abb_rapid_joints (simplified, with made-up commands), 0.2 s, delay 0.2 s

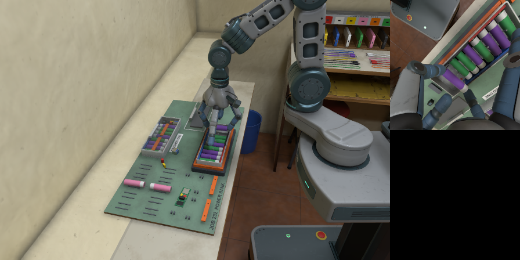R joints 59 -51 2 135 0 43 6, 413 -177 78, 0 0 -100, 97 -24 0, 60, tips 0 -39 157, 126 0 136, 0 40 158, -20 0 125. Torso joints 563. Base. Camera 458 687 686, 4 -81 -59, -100 -2 -3
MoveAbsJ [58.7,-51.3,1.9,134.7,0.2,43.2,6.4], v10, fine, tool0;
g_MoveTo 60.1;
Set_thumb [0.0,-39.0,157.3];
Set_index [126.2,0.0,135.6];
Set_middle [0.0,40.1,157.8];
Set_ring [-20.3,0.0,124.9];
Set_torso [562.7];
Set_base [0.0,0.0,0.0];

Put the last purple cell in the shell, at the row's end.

MoveAbsJ [58.9,-51.4,3.1,135.5,0.1,41.2,5.6], v50, fine, tool0;
g_MoveTo 45.1;
Set_thumb [0.0,-33.8,156.0];
Set_index [126.1,0.0,135.9];
Set_middle [0.0,29.4,154.9];
Set_ring [-20.3,0.0,125.2];
